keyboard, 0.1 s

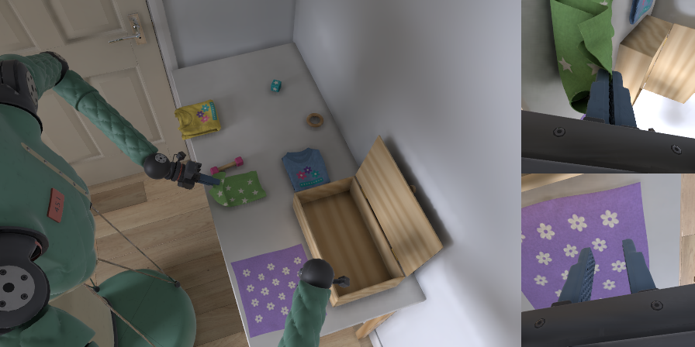R 140 1285 329, 0 100 0, 29 0 -96, 31. L -165 1286 723, 90 44 -5, 44 -90 2, 2. Base. Camera 2155, -1 86 51, 100 1 0

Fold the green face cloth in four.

L> w1 e3 l2 x2
